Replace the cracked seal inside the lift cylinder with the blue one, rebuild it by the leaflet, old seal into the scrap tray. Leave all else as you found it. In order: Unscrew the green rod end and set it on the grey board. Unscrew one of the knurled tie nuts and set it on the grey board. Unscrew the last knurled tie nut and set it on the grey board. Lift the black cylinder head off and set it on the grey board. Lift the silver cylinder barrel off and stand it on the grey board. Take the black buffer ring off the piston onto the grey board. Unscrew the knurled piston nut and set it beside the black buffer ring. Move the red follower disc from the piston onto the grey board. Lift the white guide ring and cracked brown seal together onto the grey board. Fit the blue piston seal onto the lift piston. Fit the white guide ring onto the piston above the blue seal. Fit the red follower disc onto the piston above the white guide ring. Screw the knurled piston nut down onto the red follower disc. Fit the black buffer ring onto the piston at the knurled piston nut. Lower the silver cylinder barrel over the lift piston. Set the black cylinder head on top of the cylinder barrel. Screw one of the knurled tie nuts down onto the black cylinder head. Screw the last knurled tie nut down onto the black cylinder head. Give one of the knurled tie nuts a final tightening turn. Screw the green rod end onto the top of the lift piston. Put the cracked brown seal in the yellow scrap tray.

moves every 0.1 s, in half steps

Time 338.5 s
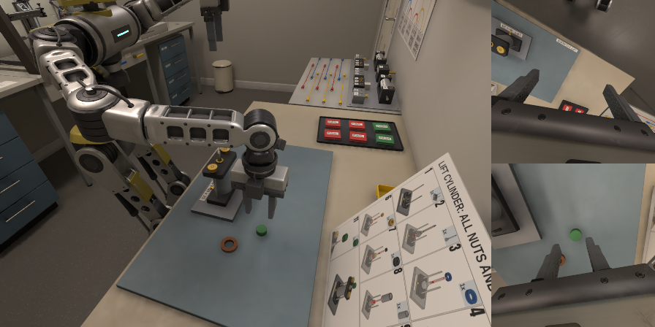C537 R507615352499600501596501471043e436550358 L479545457500600500506500600110e463506526

R506556491
R502538498500496498500
R502518500
hold
hold
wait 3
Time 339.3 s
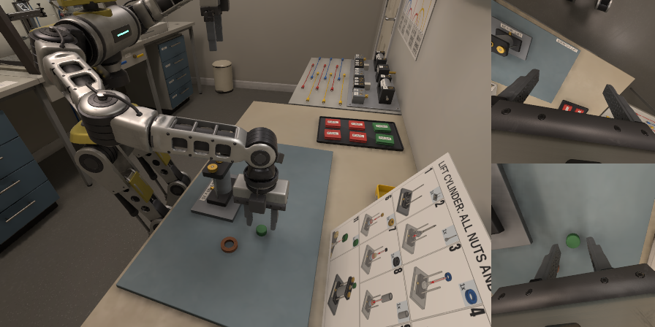C537 R507622351500600501597500475046e437554360 L479545457500600500506500600110e463506526

R500514502
R500526502
R500530500
R500524500
R500514502
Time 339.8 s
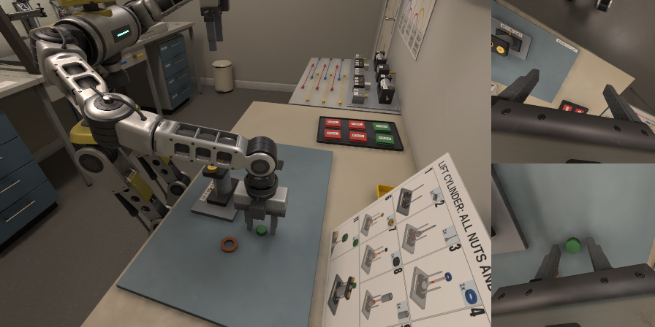C537 R507628351500600501597500475046e438556362 L479545457500600500506500600110e463506526

hold
hold
R498500498
R499498496498500500487
hold
R502500500500500500500
